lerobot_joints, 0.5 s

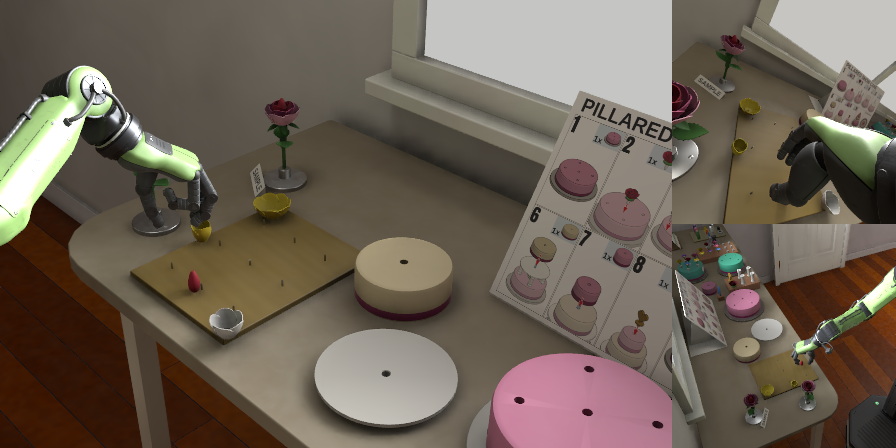R joints -7 29 118 -86 53, 425 -342 101, 0 0 -100, 74 -68 0, 35, tips 15 22 124, 24 72 125, 7 72 125, -10 40 66. Torso joints 768. Base. Camera -314 -1122 734, 70 48 -52, 57 -82 0
{"j1.pos": -6.7, "j2.pos": 28.9, "j3.pos": 118.3, "j4.pos": -86.1, "j5.pos": 52.5, "grip.pos": 36, "thumb_x.pos": 15.1, "thumb_y.pos": 22.0, "thumb_z.pos": 124.3, "index_x.pos": 23.9, "index_y.pos": 71.9, "index_z.pos": 125.4, "middle_x.pos": 6.7, "middle_y.pos": 71.6, "middle_z.pos": 125.2, "ring_x.pos": -9.9, "ring_y.pos": 40.1, "ring_z.pos": 65.9, "t1.pos": 768.0, "forward.pos": 0.0, "left.pos": 0.0, "turn_left.pos": 0.0}

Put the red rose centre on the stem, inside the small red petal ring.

{"j1.pos": -11.7, "j2.pos": 34.1, "j3.pos": 113.1, "j4.pos": -82.3, "j5.pos": 66.4, "grip.pos": 36, "thumb_x.pos": 15.3, "thumb_y.pos": 22.5, "thumb_z.pos": 124.3, "index_x.pos": 23.9, "index_y.pos": 71.4, "index_z.pos": 125.4, "middle_x.pos": 6.6, "middle_y.pos": 71.6, "middle_z.pos": 125.1, "ring_x.pos": -10.0, "ring_y.pos": 40.3, "ring_z.pos": 65.5, "t1.pos": 768.0, "forward.pos": 0.1, "left.pos": 0.0, "turn_left.pos": 0.0}
